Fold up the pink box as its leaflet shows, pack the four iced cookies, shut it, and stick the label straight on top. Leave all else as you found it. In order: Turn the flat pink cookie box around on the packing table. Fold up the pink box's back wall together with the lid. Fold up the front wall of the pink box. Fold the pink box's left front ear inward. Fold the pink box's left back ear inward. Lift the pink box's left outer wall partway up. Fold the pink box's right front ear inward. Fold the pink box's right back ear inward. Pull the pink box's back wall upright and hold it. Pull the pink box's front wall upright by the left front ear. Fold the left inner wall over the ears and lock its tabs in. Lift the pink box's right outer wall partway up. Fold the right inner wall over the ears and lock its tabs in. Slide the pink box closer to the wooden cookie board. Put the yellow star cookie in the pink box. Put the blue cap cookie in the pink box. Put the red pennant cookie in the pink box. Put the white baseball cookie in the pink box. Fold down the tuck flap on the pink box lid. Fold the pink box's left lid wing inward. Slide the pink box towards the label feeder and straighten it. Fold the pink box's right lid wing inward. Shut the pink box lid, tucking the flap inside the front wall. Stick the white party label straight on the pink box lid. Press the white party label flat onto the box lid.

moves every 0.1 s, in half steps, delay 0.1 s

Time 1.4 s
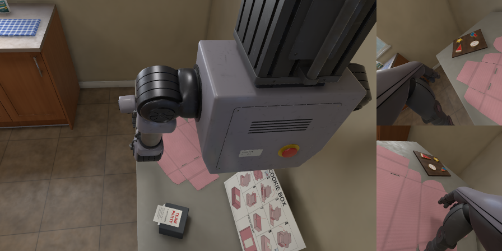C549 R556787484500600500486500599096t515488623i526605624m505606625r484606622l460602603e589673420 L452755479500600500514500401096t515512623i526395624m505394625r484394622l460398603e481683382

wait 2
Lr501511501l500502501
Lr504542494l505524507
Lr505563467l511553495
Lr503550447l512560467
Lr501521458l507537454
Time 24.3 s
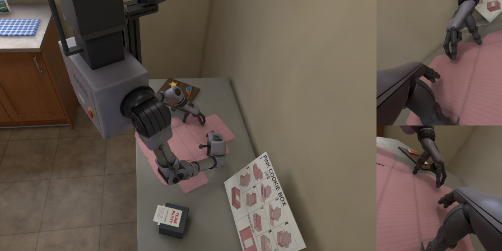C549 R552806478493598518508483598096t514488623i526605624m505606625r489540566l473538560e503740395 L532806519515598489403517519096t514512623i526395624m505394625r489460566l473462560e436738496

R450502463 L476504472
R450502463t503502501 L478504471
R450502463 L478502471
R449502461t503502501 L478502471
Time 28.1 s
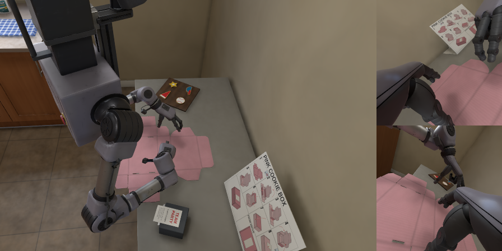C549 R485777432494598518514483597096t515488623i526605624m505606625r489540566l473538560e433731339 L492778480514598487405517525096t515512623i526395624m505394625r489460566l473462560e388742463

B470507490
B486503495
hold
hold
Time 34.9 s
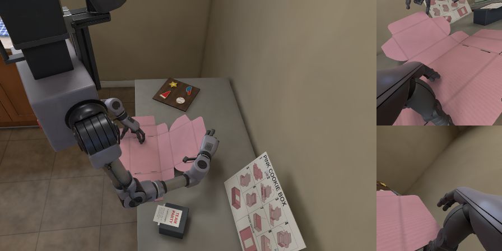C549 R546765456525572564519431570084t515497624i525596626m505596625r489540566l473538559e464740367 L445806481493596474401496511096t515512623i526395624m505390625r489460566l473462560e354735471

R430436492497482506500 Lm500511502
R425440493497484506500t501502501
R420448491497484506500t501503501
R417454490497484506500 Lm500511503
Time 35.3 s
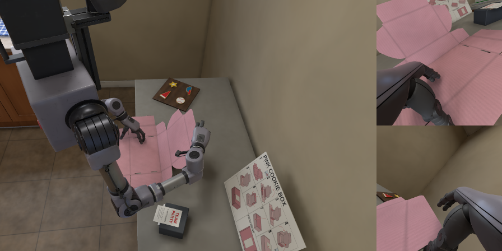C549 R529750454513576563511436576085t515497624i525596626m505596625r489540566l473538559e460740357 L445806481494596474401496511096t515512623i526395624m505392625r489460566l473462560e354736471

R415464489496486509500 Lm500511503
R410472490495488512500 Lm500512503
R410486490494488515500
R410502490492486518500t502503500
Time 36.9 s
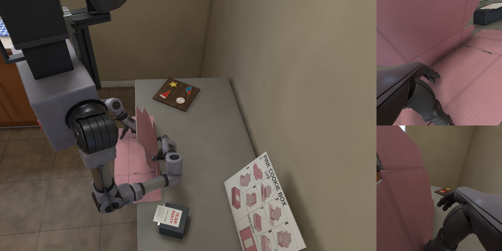C549 R485784451457584533513470595083t515498625i525596626m505596625r489540566l473538559e444742364 L445805481494596474401496512096t515512623i526395624m505395625r489460566l473462560e354736471

R487532498493502499500t499499500
R485518497497502499500t499499500 Lm500507502
R483512498
R481510499 Lm500504502
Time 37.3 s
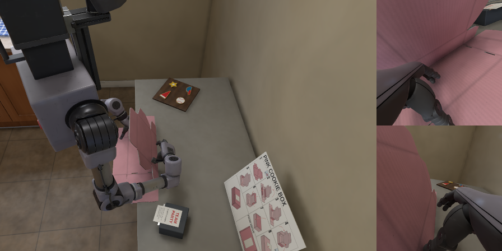C549 R483792451456586528513475596084t515497625i525596626m505596625r489540566l473538559e443742366 L445805481494596474401496512096t515512623i526395624m505397625r489460566l473462560e354735471

R485508497t501500500
Lm500502502
hold
R496500500t502500500 L492514498m500502502
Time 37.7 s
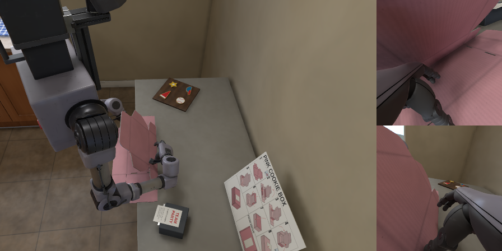C549 R481793450457586528513476596084t514497625i525596626m505596625r489540566l473538559e441742366 L445805481494596474401496512096t515512623i526395624m505397626r489460566l473462560e353735471

Lm500501502
hold
Rt503501500 Lm500499501
hold
Lm500498501
Rt504501500
Rt504502500 Lm500497500
R510498497503500505500
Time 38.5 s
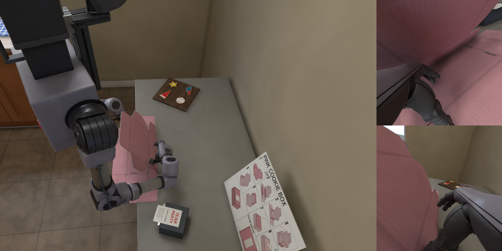C549 R480793451457586528513475596084t514497624i525596626m505596625r489540566l473538559e441742366 L444805481494596474401497512096t515512623i526395624m505396626r489460566l473462560e353735471

R531494494510498510500 Lm500496500
R552492490513498516500t503501500
R559494486510498518500t501500500
R557500483503496521500 Lm500497501
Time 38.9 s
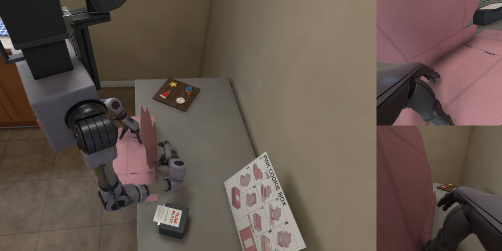C549 R488792449449580532513470595081t517500624i525596626m505596625r489540566l473538559e449742366 L444805481493596474401496512096t515512623i526395624m505395625r489460566l473462560e353735471

R559510479495494525500t500498500
R564516475488494529500t499498500
R565518474485492531500t498499500
R556512465 L496502497499502507500m500496500
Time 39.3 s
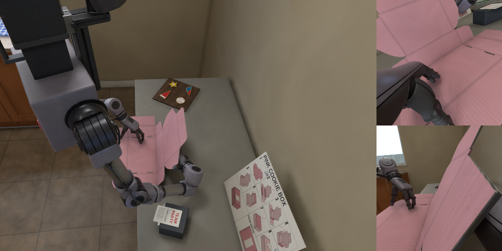C549 R500793444433569527515477596083t517498624i525596626m505596625r489540566l473538559e466740369 L444805481493596474401496512096t515512623i526395624m505395625r489460566l473462560e353735471

R542498448501502493500 L495480503499504507500
R526490431507506476500 L493462508499508503500
R520486428511508469500 L490454519500516496500m500501500
R521486434511510469500 L491458530500522491500m500502500
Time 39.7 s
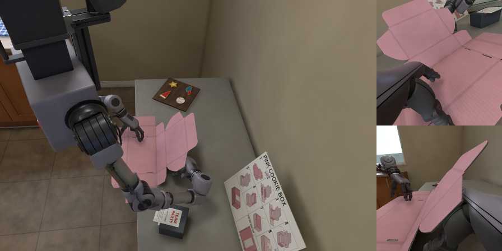C549 R509793433438573528514475596083t515498624i525596626m505596625r489540566l473538559e474738365 L443800482492596474401496516096t515512623i526395624m505391625r489460566l473462560e352735473

R518484436510512472500 L491464534500526487500m500503500
R511480433508514473500 L490466535499528485500
R500478434507518476500 L487468534499530485500m500501500
R492474436506522478500 L488468536498530483500
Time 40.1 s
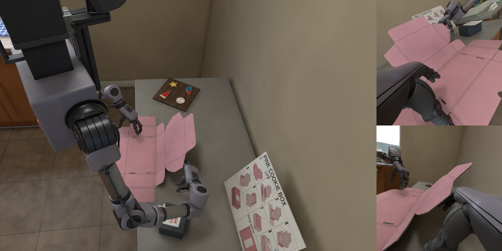C549 R513789419457582538517466592083t515498624i525596626m505596625r489540566l473538559e467736347 L441792489496597475407506535096t515512623i526395624m505394625r489460566l473462560e349732483

R485470435506526481500 L489468538499530482500
R479468436504528482500 L488468536500528484500
R476466438503528485500 L490468535499528485500
R475464441503528485500 L490476528498524488500
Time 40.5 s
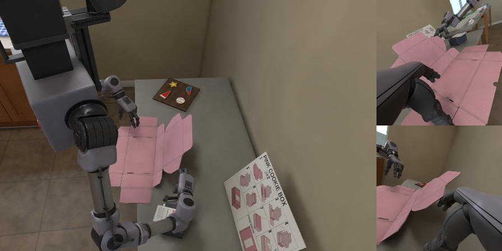C549 R510782405478585547529459587083t515498624i525596626m505596625r489540566l473538559e454728325 L439784497503597474418517555096t515512623i526395624m505394625r489460566l473462560e349728494

R477464440505530484500 L496490514
R480474451504524486500
R490490473
hold
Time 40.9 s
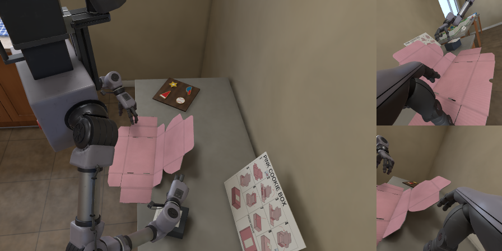C549 R506775394495586551540454580083t515498624i525596626m505596625r489540566l473538559e443714308 L438782500505596473424521561096t515512623i526395624m505394625r489460566l473462560e349727498

R502502504
hold
L499500498
hold
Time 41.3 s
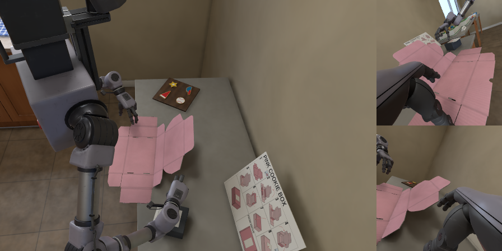C549 R506776394496585552540454579083t515498624i525596626m505596625r489540566l473538559e443714308 L438782500505596473423521561096t515512623i526395624m505394625r489460566l473462560e349727498

R499502498
R497502499
hold
hold
hold
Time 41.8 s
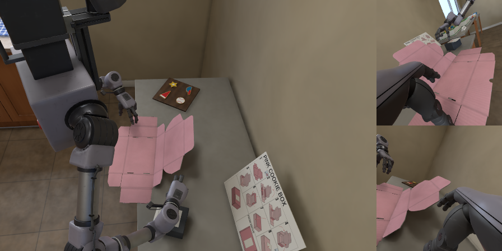C549 R506776394496585552540454579083t515498624i525596626m505596625r489540566l473538559e442714308 L438782500505596473423521561096t515512623i526395624m505394625r489460566l473462560e349727498

B500501499
B496508490
R500500500 B488520475
B480534458
B476543447
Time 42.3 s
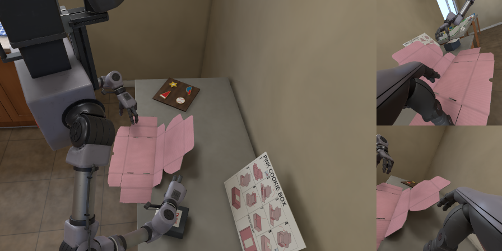C549 R502775393498586552542454578083t515498624i525596626m505596625r489540566l473538559e435714309 L438782501505596473426521563096t515512623i526395624m505394625r489460566l473462560e349727502

B474548441
B475545445
B479537454
B486524469
